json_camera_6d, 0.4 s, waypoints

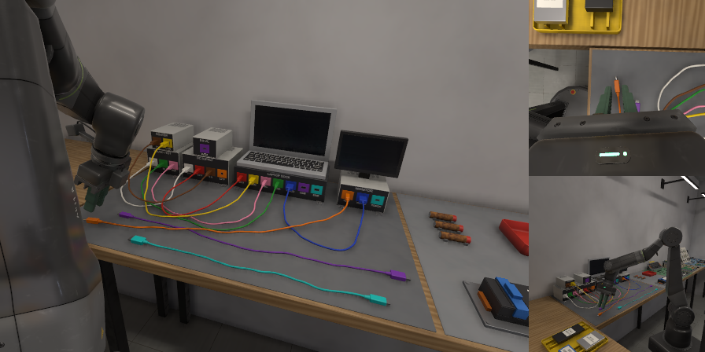R -385 61 641, -48 77 41, 15 -39 91, 18. Base. Camera 392, 6 -91 -40
{"arm": {"position": [-0.385, 0.061, 0.641], "rotation": [-0.864, -0.498, -0.077, 0.145, -0.392, 0.909], "gripper": 0.018}, "base": [0.000, 0.000, 0.000]}

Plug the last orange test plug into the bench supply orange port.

{"arm": {"position": [-0.393, 0.094, 0.658], "rotation": [-0.867, -0.489, -0.098, 0.120, -0.394, 0.911], "gripper": 0.018}, "base": [0.000, 0.000, 0.000]}
